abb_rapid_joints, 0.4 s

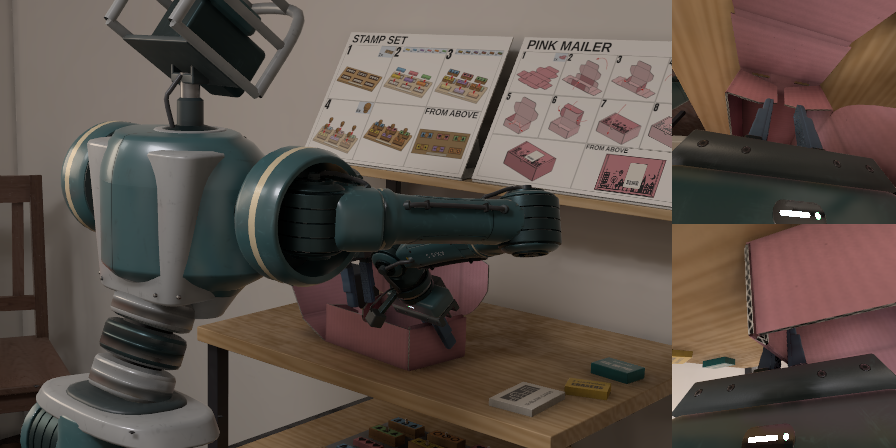R joints 88 31 -109 115 -139 75 -78, 491 -97 40, 61 -4 -79, 8 100 1, 9. L joints 85 35 -90 96 87 -76 -33, 488 99 73, 6 -18 -98, 99 -7 8, 30. Torso joints 342. Base. Camera -906 -1229 567, 69 70 -18, 71 -70 2
T_ROB_R: MoveAbsJ [87.7,30.9,-109.4,114.6,-139.4,75.4,-78.4], vmax, fine, tool0;
T_ROB_R: g_MoveTo 9.5;
T_ROB_L: MoveAbsJ [84.9,34.8,-90.4,95.9,87.4,-76.5,-33.3], vmax, fine, tool0;
T_ROB_L: g_MoveTo 30.1;
Set_torso [342.0];
Set_base [0.0,0.0,0.0];

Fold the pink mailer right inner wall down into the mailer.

T_ROB_R: MoveAbsJ [85.6,30.5,-110.5,112.5,-141.2,73.8,-78.2], vmax, fine, tool0;
T_ROB_R: g_MoveTo 8.3;
T_ROB_L: MoveAbsJ [83.8,34.3,-91.1,94.5,87.2,-76.2,-34.0], vmax, fine, tool0;
T_ROB_L: g_MoveTo 31.2;
Set_torso [341.1];
Set_base [0.1,0.0,0.0];
